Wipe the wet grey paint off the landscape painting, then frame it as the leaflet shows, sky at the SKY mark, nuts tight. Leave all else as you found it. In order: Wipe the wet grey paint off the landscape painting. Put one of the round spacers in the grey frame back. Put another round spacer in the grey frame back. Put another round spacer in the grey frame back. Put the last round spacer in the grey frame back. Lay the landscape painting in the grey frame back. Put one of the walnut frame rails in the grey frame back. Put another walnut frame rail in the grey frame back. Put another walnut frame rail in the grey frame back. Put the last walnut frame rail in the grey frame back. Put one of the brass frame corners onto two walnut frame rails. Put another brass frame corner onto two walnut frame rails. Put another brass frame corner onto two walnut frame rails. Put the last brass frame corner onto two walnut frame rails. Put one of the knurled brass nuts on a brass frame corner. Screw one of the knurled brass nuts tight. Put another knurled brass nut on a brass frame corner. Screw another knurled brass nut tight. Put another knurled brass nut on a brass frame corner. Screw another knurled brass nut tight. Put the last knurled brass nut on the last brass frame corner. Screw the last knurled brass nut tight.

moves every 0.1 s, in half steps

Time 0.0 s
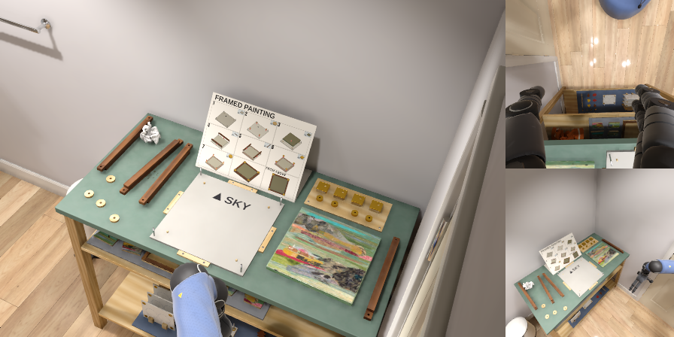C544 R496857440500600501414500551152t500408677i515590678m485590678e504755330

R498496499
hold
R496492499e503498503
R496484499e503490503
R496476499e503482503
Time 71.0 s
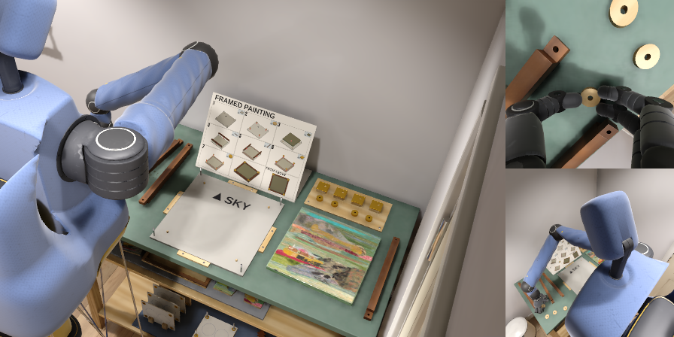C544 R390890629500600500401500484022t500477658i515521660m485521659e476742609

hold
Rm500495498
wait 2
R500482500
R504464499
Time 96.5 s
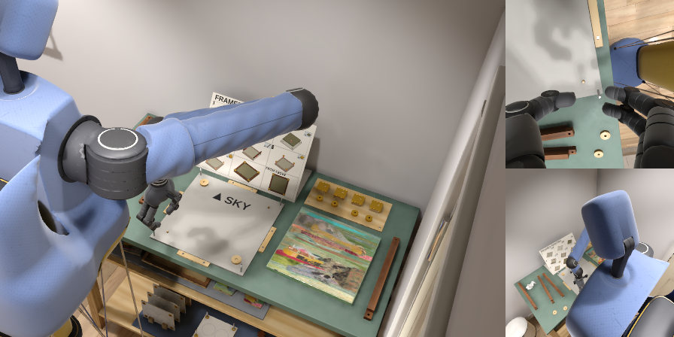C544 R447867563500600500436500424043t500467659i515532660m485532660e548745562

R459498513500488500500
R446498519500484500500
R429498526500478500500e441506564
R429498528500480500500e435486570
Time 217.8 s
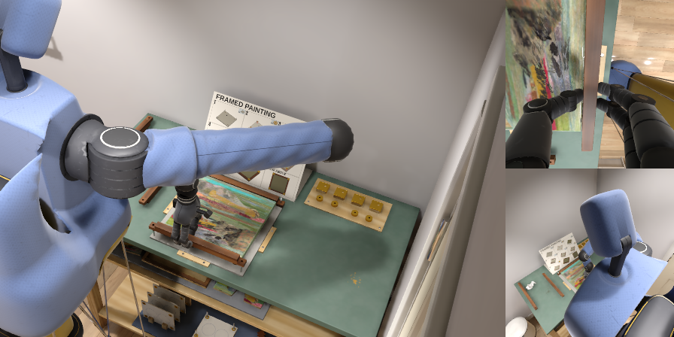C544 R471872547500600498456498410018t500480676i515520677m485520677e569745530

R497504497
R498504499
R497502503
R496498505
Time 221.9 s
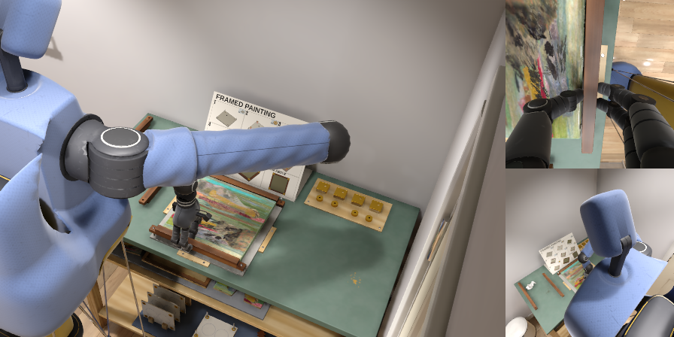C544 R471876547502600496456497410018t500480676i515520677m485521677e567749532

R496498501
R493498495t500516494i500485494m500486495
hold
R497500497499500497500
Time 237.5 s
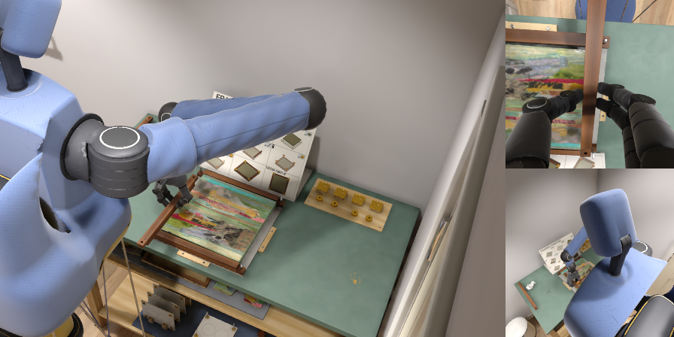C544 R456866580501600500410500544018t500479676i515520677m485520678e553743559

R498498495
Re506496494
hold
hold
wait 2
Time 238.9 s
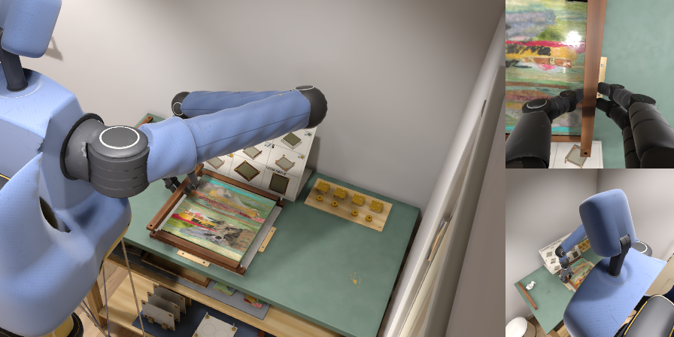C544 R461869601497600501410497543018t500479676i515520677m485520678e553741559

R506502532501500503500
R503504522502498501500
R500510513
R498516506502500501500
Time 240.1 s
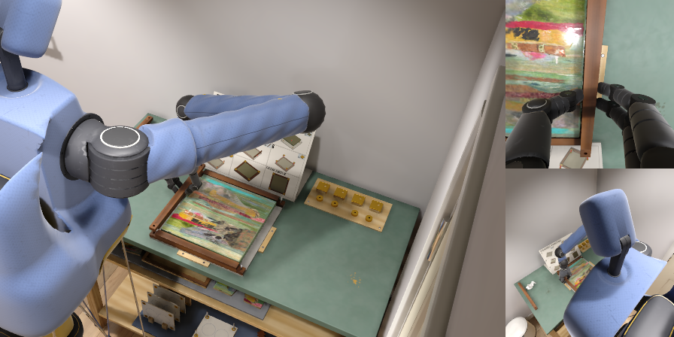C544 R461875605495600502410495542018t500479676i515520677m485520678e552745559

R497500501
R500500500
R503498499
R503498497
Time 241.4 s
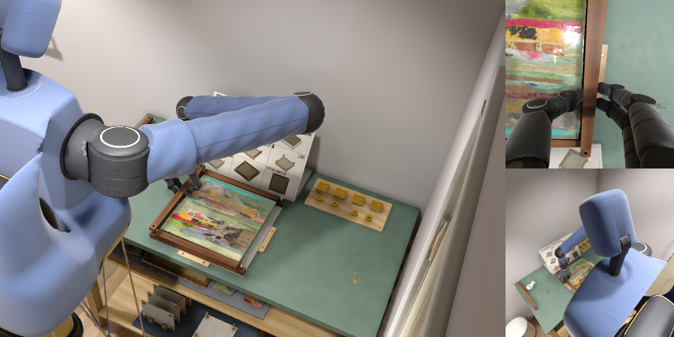C544 R461876605495600502410495542018t500480676i515520677m485520678e552746559

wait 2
R498500499
R496500501
R496500501
R494500500t500513495i500490496m500488495
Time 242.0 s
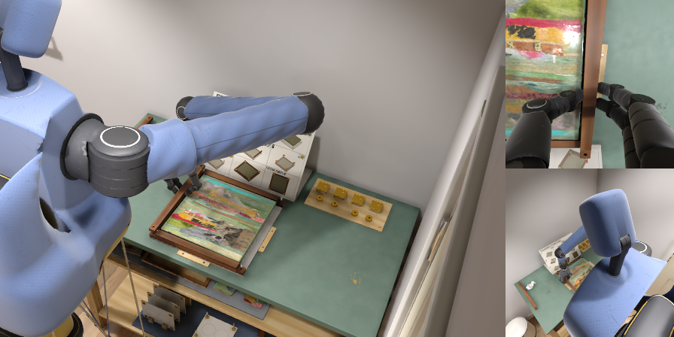C544 R461877606495600502410495542018t500479676i515520678m485519677e552747559

Rt500504499i500497499m500496499
Rt500499500i500501500m500501500
Rt500498500i500502500m500502500
Rt500497500i500503500m500503500
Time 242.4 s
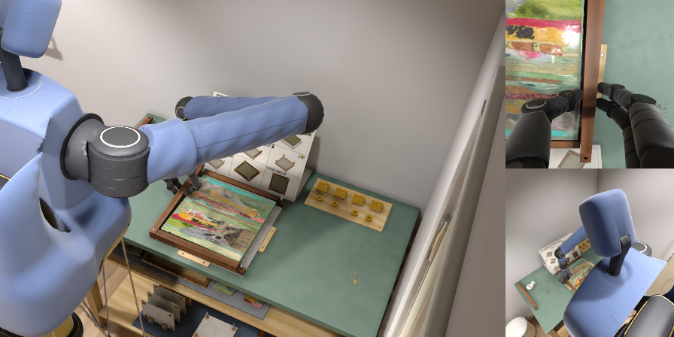C544 R461877606495600502410495542022t500477676i515522678m485522678e552747559

R498498499t500496500i500504500m500504500
Rt500494500i500506500m500506500
Rt500493500
Rt500494501
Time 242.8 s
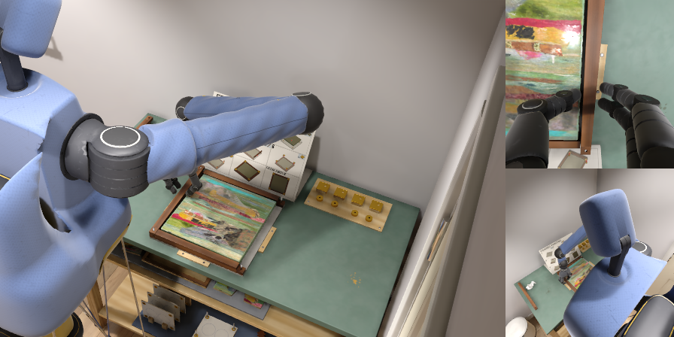C544 R461877606495600502410495542032t500472676i515527678m485527678e552747559

Rt500495501m500502500
R496494499t500495501i500502500m500502500
R496478501e501480504
R492460506t500499500i500501500e502470507
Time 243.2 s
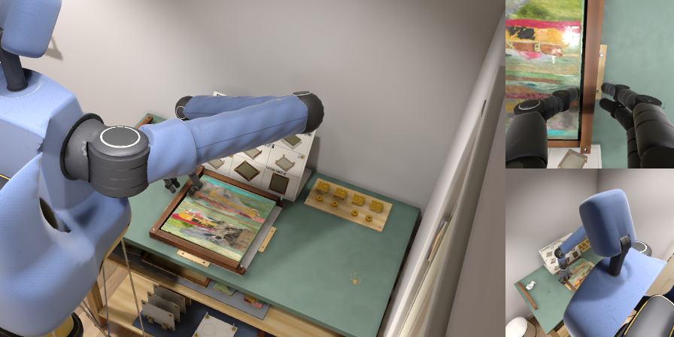C544 R461875606495600502410495543040t500467677i515529678m485529678e552745560

R478450515t500502500
R462452525499500497500
R442462543t500502500
R429474556
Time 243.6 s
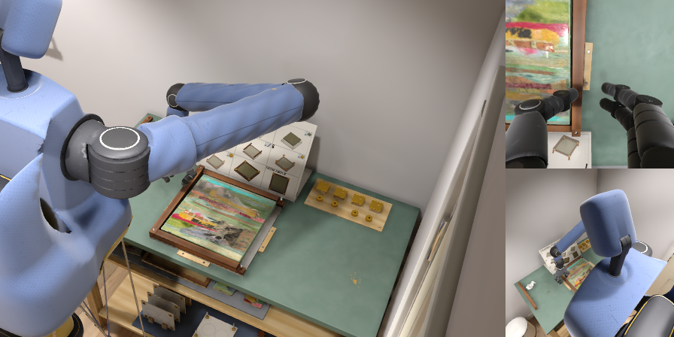C544 R454866611496600502410496542038t500468677i515529678m485529678e546740568

R436486549e445498559
R450492539
R461496526
R463498525500502500500
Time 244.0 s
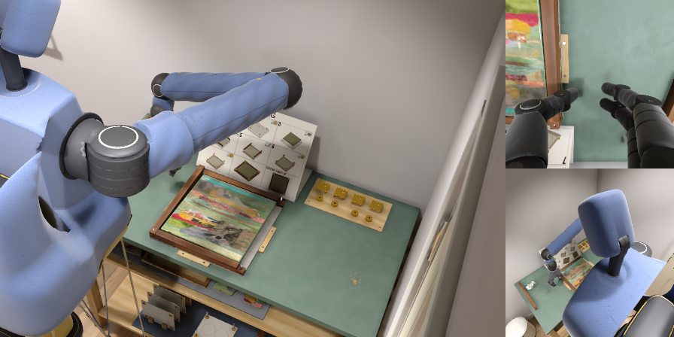C544 R443865620497600502410496543038t500469677i515529678m485529678e536740578

R454498533
R445498542501500498500
R449498537e452500540
R460498528501500498500
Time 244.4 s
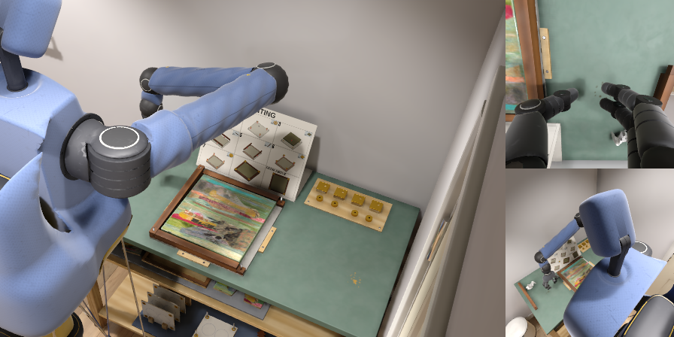C544 R433865627497600501410497543038t500469677i515529678m485529678e526741586

R462496529
R454496533
R452498534
R457500531499500497500
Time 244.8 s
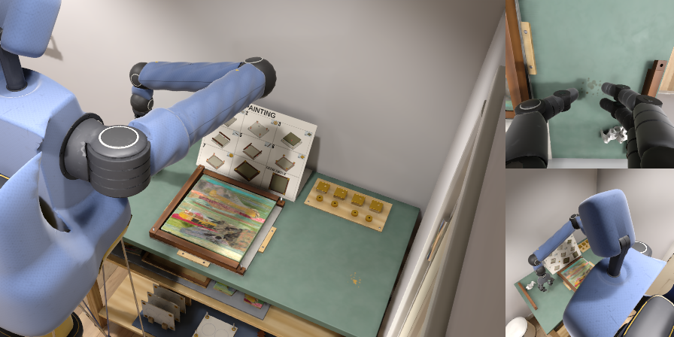C544 R424865634497600501410497543038t500469677i515529678m485529678e518742592

R465498526
R472496520
R469496523
R457498531e457500525
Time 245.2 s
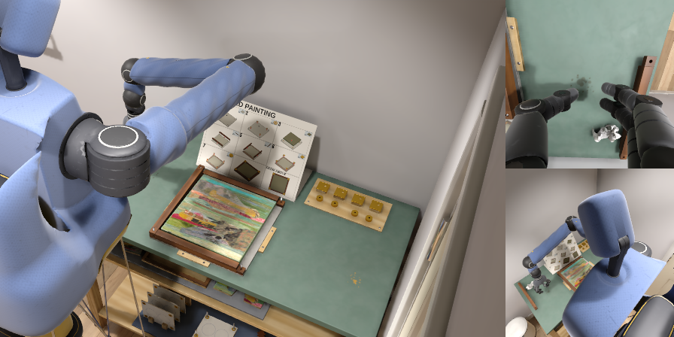C544 R418865639499600500410498543038t500469677i515529678m485529678e510742597

R454498535e452498528
R457498531
R467498522
R472498518501502498500
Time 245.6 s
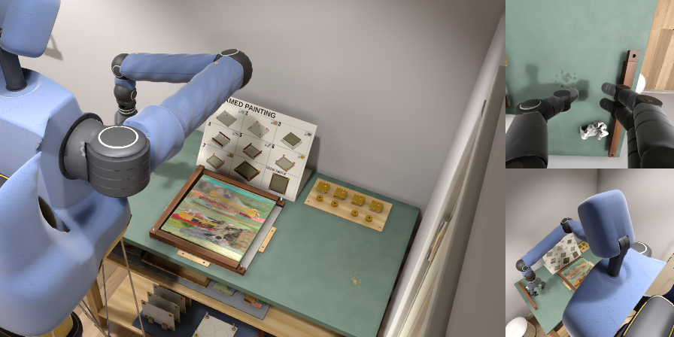C544 R410865646499600500410499543038t500469677i515529678m485529678e501742601

R469496521
R460498528
R448500539
R442504545
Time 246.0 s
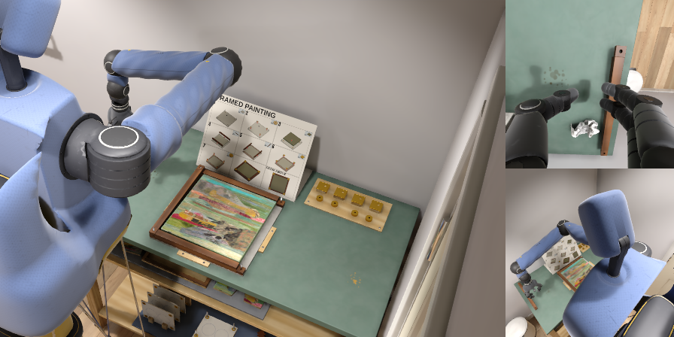C544 R402865652499600500410499544038t500469677i515529678m485529678e492743605

R445504542e434500525
R454504533501500498500e445500519
R466500524
R475500517
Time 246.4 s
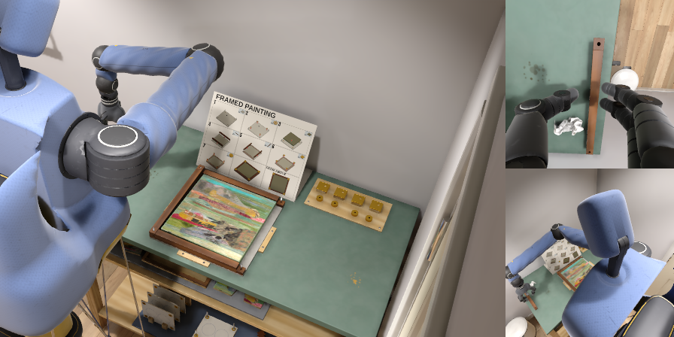C544 R392866659500600500410500544038t500469677i515529678m485529678e480743609

R487500508
hold
hold
hold
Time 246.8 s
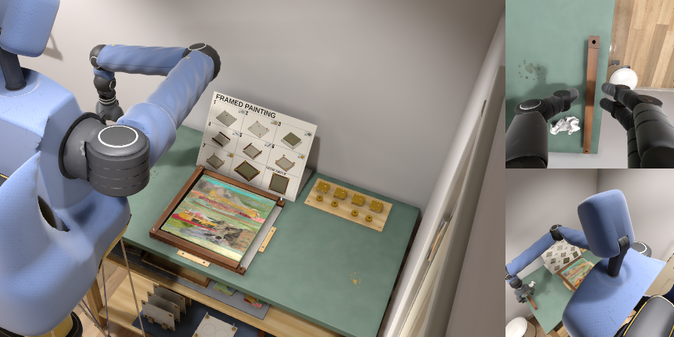C544 R391866660500600500410500544038t500469677i515529678m485529678e478744610

hold
hold
R505504515
R515512535
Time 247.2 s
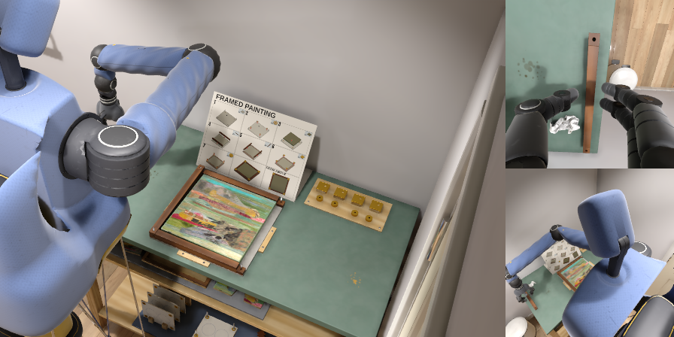C544 R392867663500600500410500544038t500469677i515529678m485529678e478744610

R524520553
R527524563
R527524563500500500500
R525522556
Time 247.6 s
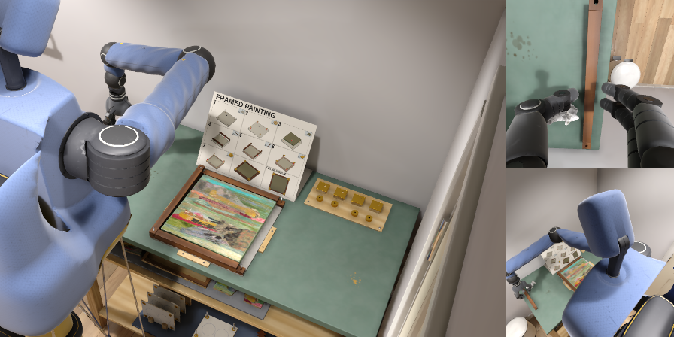C544 R397872676500600499410500544038t500469677i515529678m485529678e474747610

R520518545e475506506
R517514536
R510514525
R507518517
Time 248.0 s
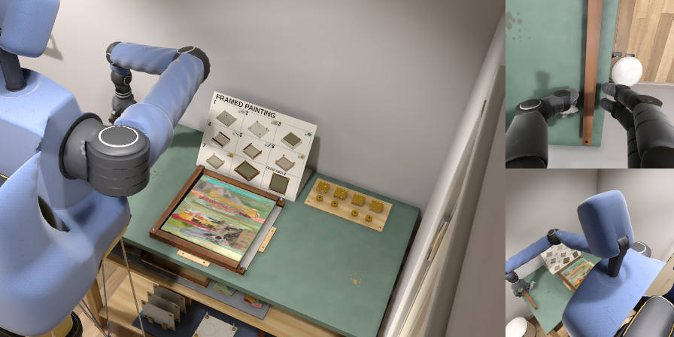C544 R401876683500600500410500544038t500469677i515529678m485529678e470748611

R503526510
R501530503
R499530497
R499522497
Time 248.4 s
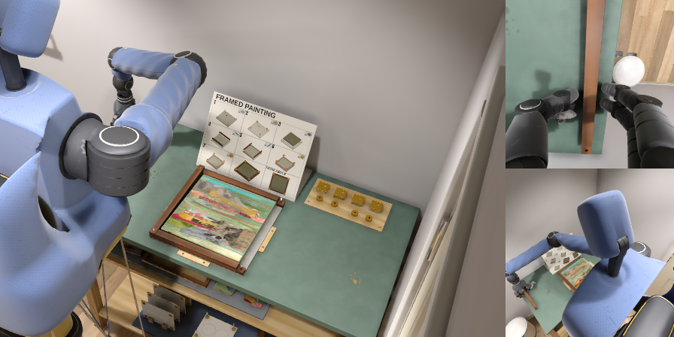C544 R401883684500600500410500544038t500469677i515529678m485529678e468752611

R498510499
R498502499
hold
R499498497t500504500i500496500m500496500
Rt500512500i500488500m500489500
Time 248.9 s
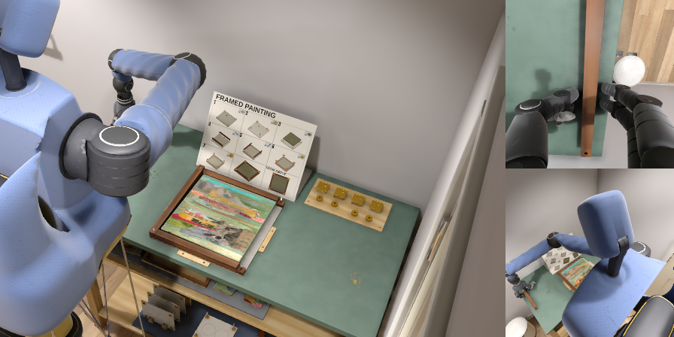C544 R401884684500600500410500544037t500469677i515529678m485529678e467753610

Rt500512500m500489500
Rt500503499i500498499m500498499
Rt500509496i500493497m500493497
Rt500517492i500487495m500488495
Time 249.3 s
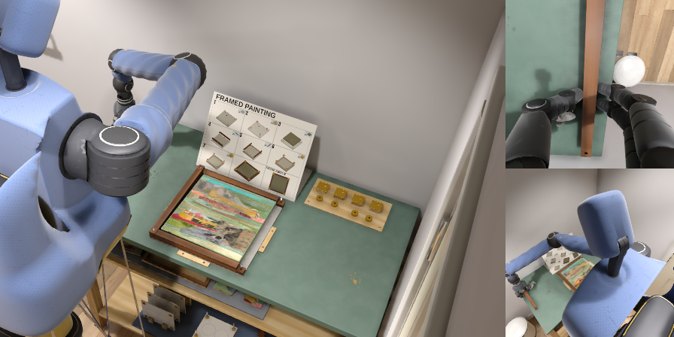C544 R401884684500600500410500544022t500477677i515522678m485522678e467753610

Rt500521492i500484495m500484495
Rt500520492i500484495
Ri500484494m500484495
hold
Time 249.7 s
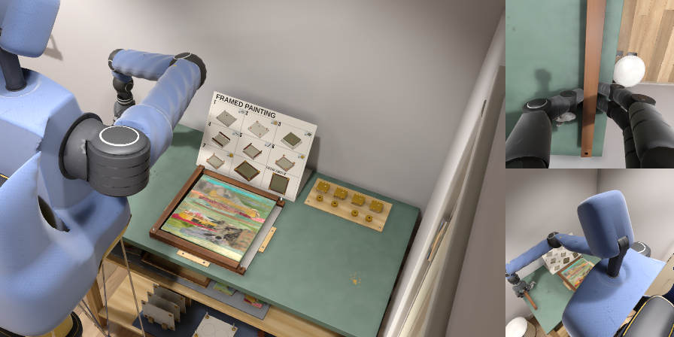C544 R401884684500600500410500544018t500480675i515520677m485520677e467753610

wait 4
R499496496t500518493m500485495
hold
hold
Ri500485495m500486495
R498494499
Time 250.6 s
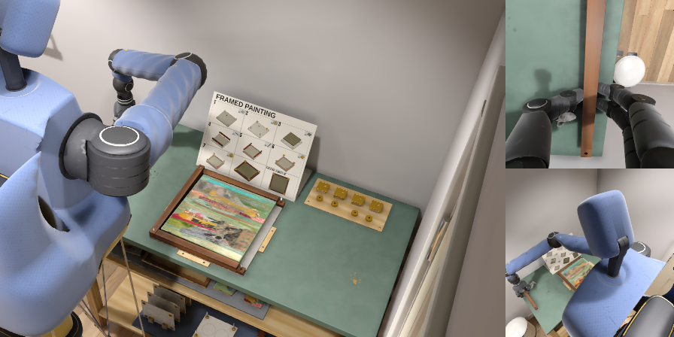C544 R401884683500600500410500544018t500480676i515520677m485520677e468753610

R499478497
R501460496
R505450491t500517493i500486495
R512446485e528466499
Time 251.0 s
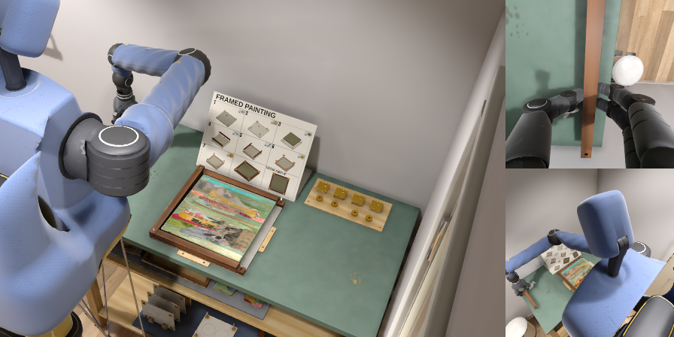C544 R402876683500600501410500544018t500480676i515520678m485520677e471749611

R523450472t500516493m500487495e542468496
R534452459e559470489
R553464436e585480477
R567470418e603482467
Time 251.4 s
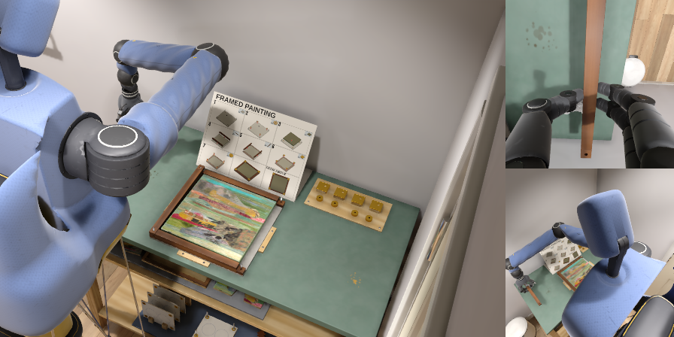C544 R411868672500600501410500544018t500480676i515520678m485520677e484742608

R578480407e613488455
R582484402e611492450
R582490400e606494446
R582494402e601496443
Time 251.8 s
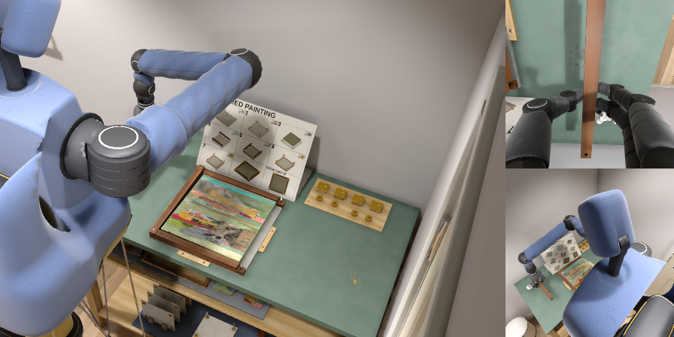C544 R428865653500600501410499544018t500480676i515520678m485520677e509739598

R580498401e596498439
R580498401e596496432
R580498401e591496430
R582498402e588498425
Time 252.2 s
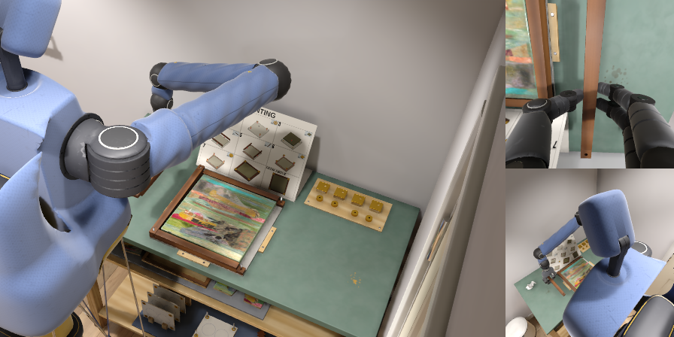C544 R446865632500600501410499544018t500480676i515520678m485520677e529738584

R582498402e588494419
R582498402e583496415
R580496401e581494410
R579498403e575492408
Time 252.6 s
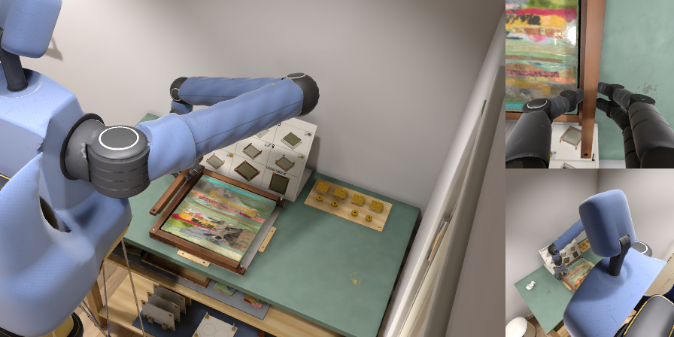C544 R464865612500600501410500544018t500480676i515520678m485520677e548737567

R580498401e577492398
R580498401e573496390
R580496401e571492383
R579498403e563490382
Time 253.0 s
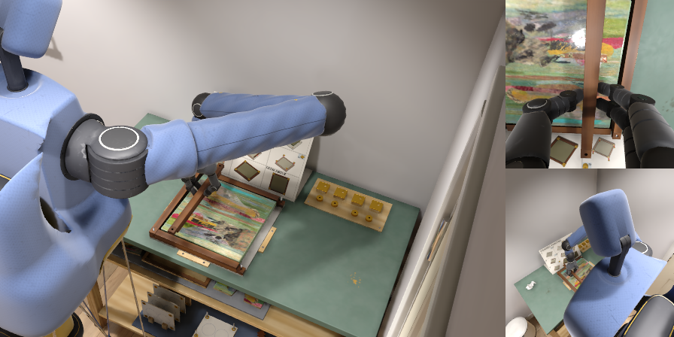C544 R481865592500600501410500544018t500480676i515520678m485520677e563735545

R579498403e559490375
R577496402e553492368
R577496402e550488361
R575498408e541490360
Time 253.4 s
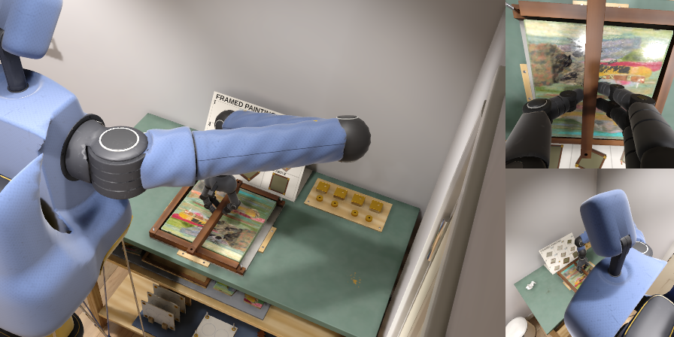C544 R498865572500600501410500544018t500480676i515520678m485520677e575733518

R571498415e532488367
R564500423e523494375
R554498432e517492387
R547498440e510494400
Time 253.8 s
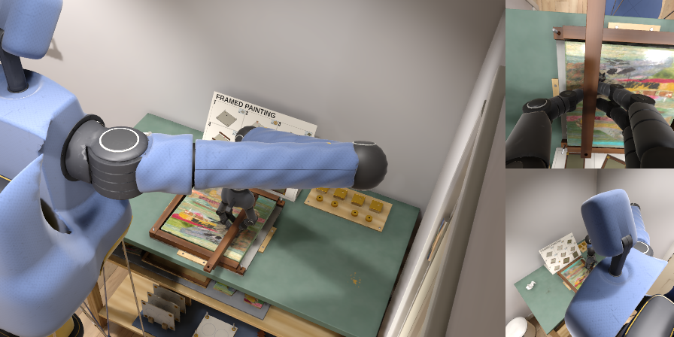C544 R512865556500600501410500544018t500480676i515520678m485520677e581731492

R539498450e506492417
R532498458
R523498470
R514498478498500499500
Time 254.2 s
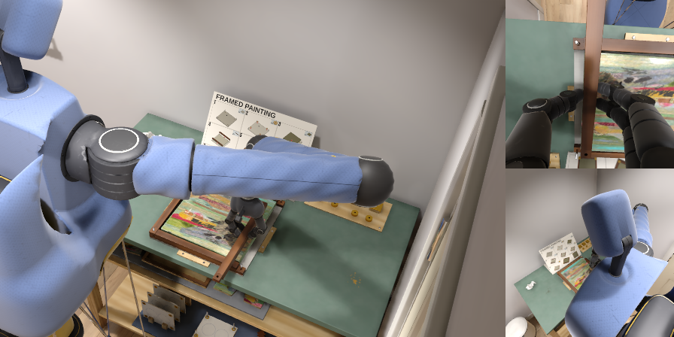C544 R519866549500600500410500544018t500480676i515520678m485520677e582730478

R507498487
hold
hold
hold
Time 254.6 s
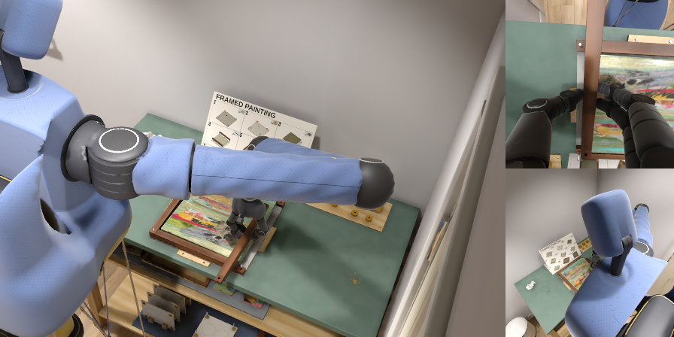C544 R520866548500600500410500544018t500480676i515520678m485520677e582730476

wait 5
R496496501
hold
hold
hold
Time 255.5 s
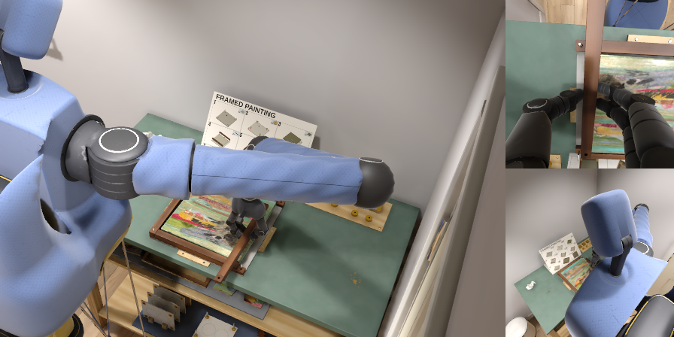C544 R520866548500600500410500544018t500480676i515520678m485520677e582730476

R510498514
R523502531
R536504549501498503500t500516494i500485494
R542506555e500494517
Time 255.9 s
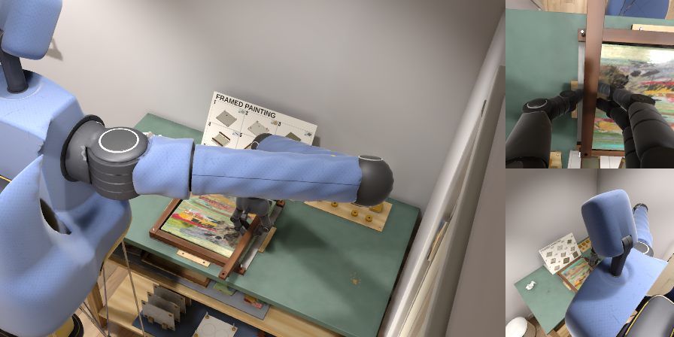C544 R524867554500600500410500543018t500480676i515520678m485520677e582730478

R542504555
R539504552
R533502544502502501500
R526502535
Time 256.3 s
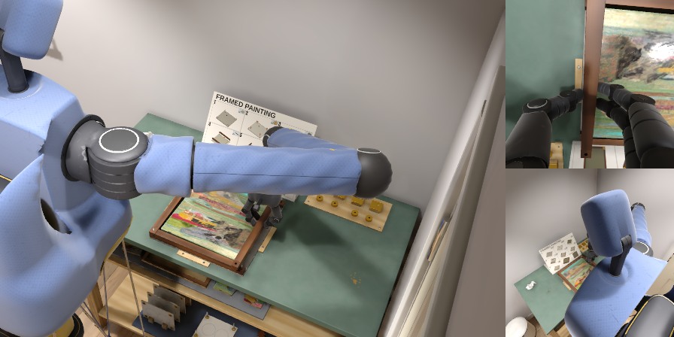C544 R533869565498600500410498544018t500479676i515520678m485520677e582729484

R520502526500500500500
R514504520500498500500
R506510513
R502516505
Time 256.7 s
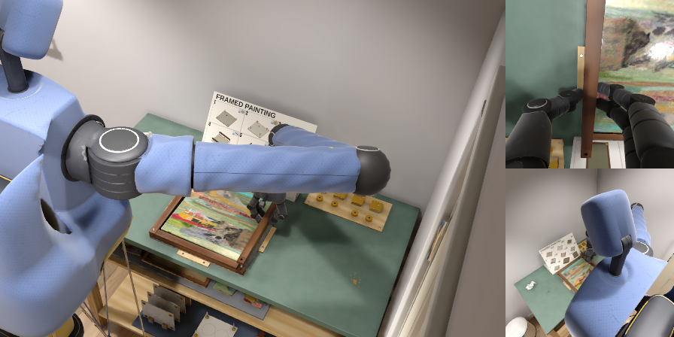C544 R536871569498600500410498543018t500479676i515520678m485520677e581730487

R497518501
R497518501
R498510499e499504502
R499502497e500498500
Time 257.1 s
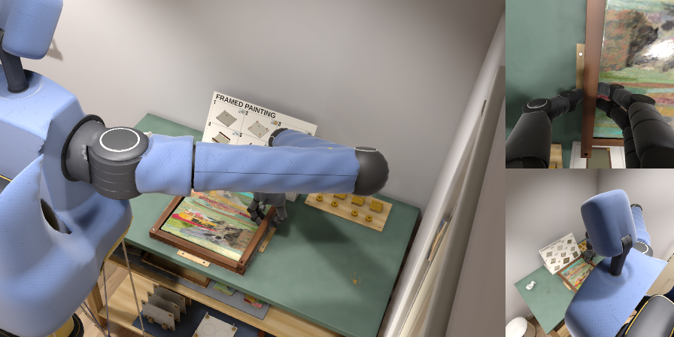C544 R537875570498600500410498543018t500479676i515520678m485520677e581732488

R496498499
R494500498
R492498499
hold
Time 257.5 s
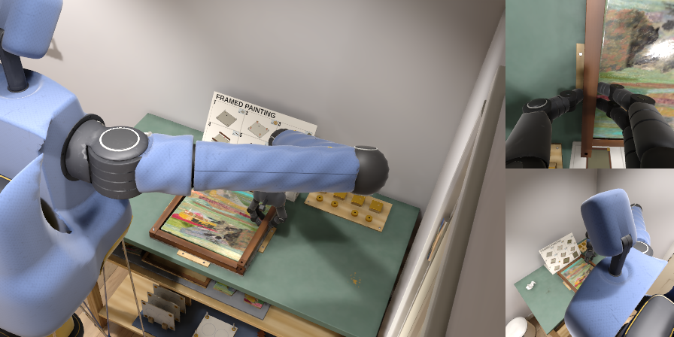C544 R536875570498600501410498543018t500479676i515520677m485520677e581731489

R496500499
R499500497
R501500498
R503502497
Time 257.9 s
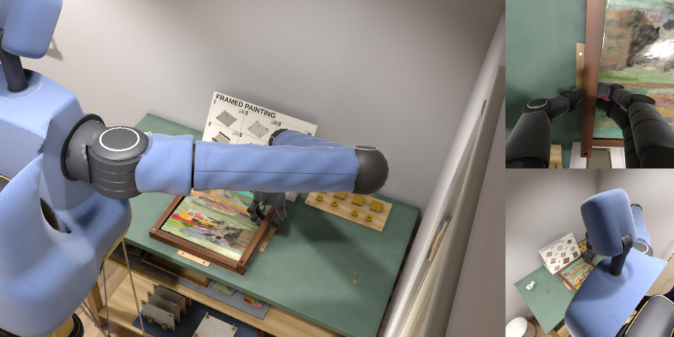C544 R537875570498600501410498543018t500479676i515520677m485520677e581732489

R499502497
R494498500
R491498501
R489498500
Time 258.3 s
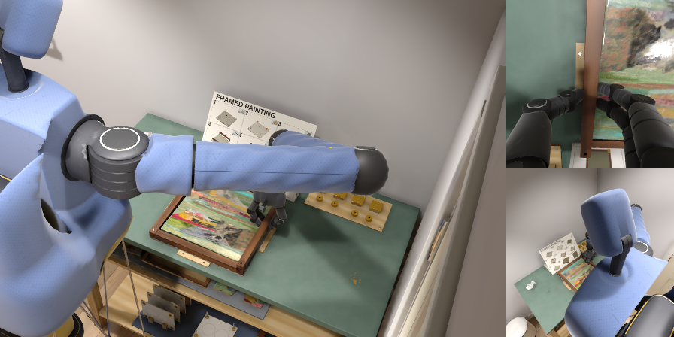C544 R536876570498600501410498543018t500479676i515520677m485520677e581732489

R494498498
R497498497
hold
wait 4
R499498497
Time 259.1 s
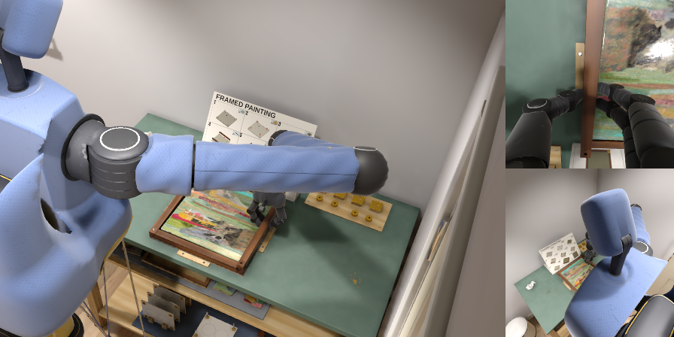C544 R536876570498600501410498543018t500479676i515519677m485519677e581732489

R501498496
R501498496
R501498496t500512495i500489496m500491497
Rt500504499i500496499m500497499
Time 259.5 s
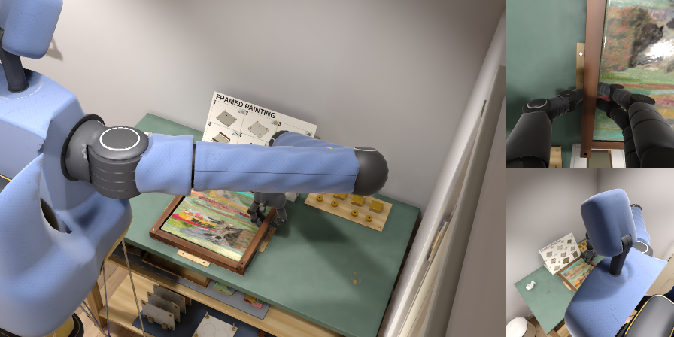C544 R537877570498600501410498543018t500479676i515520677m485520677e581732488

Rt500499500i500501500m500501500
Rt500497500i500502500m500502500
Rt500496500i500502500m500502500
Rt500496500i500503500m500503500
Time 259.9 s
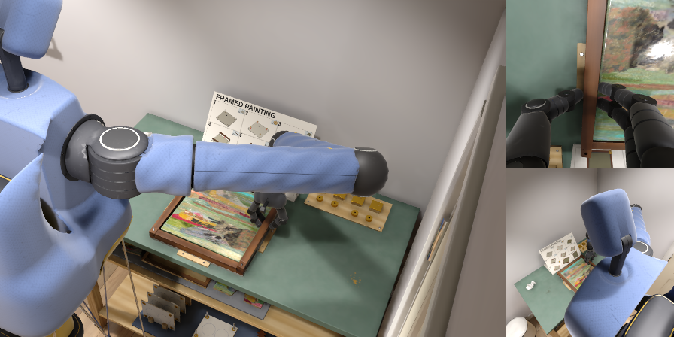C544 R537877569498600501410498543024t500477676i515523678m485523678e581732488

Rt500494500i500505500m500506500
Ri500505500m500505500
hold
hold
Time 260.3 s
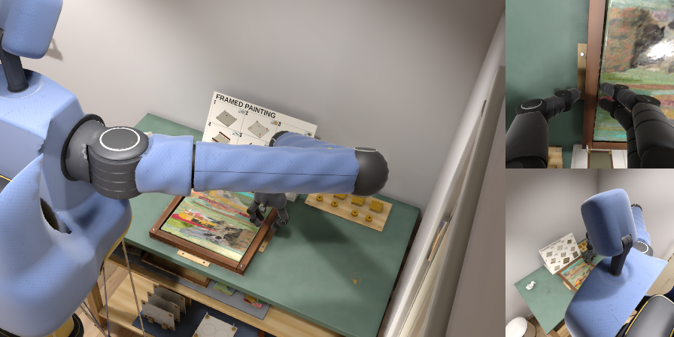C544 R537877569498600501410498543034t500471676i515528678m485528678e581732488

R496494499
R496476499
R498456499
R498446499
